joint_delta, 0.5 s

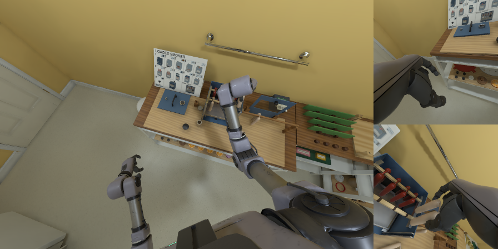R joints 19 10 104 -31 -99 23, 488 -444 360, -17 -31 -94, 74 -67 8, 34, tips 15 11 125, 23 77 125, 5 43 69, -12 41 61, -27 39 55. L joints -22 1 114 11 -54 10, 362 237 126, 2 -27 -96, -99 -13 1, 36, tips 15 -11 124, 24 -81 126, 5 -43 74, -11 -40 66, -27 -38 59. Torso joints 708. Base. Camera 213 -19 935, 34 -12 -93, -33 -94 0

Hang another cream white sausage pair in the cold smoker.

R443520482565569604484t501508499i499492499m500500497r500501498l500501498 L500500500500500500499t500501500i500500500m500500499r500500499l500500500 B500500500
